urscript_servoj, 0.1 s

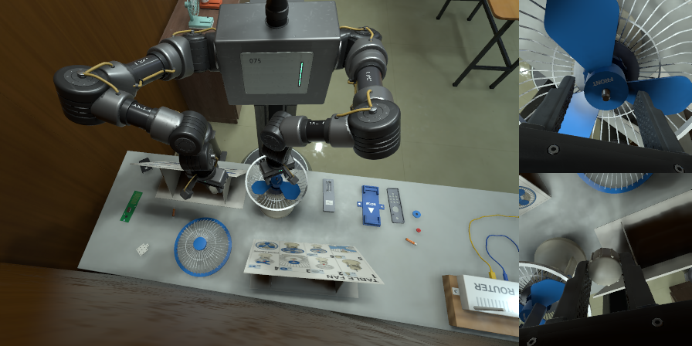R joints 117 29 -114 122 -69 15 -164, 452 -201 331, 0 0 -100, -27 -96 0, 31. L joints 106 -3 -110 117 -65 5 -128, 380 5 250, 1 0 -100, 40 -92 0, 62. Torso joints 814. Base. Camera 762 -4 1095, -43 -6 -90, -3 100 -5
servoj([2.0477, 0.5053, -1.9900, 2.1220, -1.2022, 0.2642, -2.8591]) # right
rq_move(183) # right
servoj([1.8458, -0.0492, -1.9156, 2.0404, -1.1347, 0.0810, -2.2395]) # left
rq_move(110) # left
set_torso([0.814])
set_base([0.000, 0.000, 0.0000])

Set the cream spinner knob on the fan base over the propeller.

servoj([2.0417, 0.4807, -1.9800, 2.1278, -1.1983, 0.2612, -2.8444]) # right
rq_move(255) # right
servoj([1.9021, 0.0055, -1.8784, 2.0923, -1.1479, 0.1324, -2.2354]) # left
rq_move(18) # left
set_base([0.000, 0.000, 0.0004])
